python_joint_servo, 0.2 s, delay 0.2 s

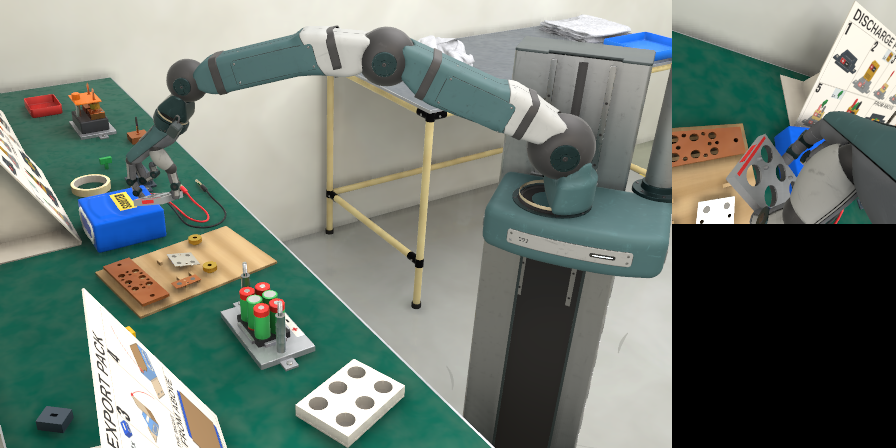R joints 74 59 47 48 4, 284 -704 150, -1 18 -98, 22 -96 -18, 37, tips 15 10 124, 15 79 126, 7 45 63. Torso joints 657. Base. Camera 1303 116 776, -80 -35 -48, -40 91 1
arm.servo_j([1.286, 1.026, 0.816, 0.830, 0.067])
arm.gripper.move(0.037)
arm.move_thumb(0.015, 0.010, 0.124)
arm.move_index(0.015, 0.079, 0.126)
arm.move_middle(0.007, 0.045, 0.063)
torso.move(0.657)
base.move(0.000, 0.000, 0.000)

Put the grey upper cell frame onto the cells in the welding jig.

arm.servo_j([1.287, 1.024, 0.819, 0.828, 0.066])
arm.gripper.move(0.022)
arm.move_thumb(0.015, 0.022, 0.123)
arm.move_index(0.016, 0.068, 0.124)
base.move(0.041, 0.004, 0.189)
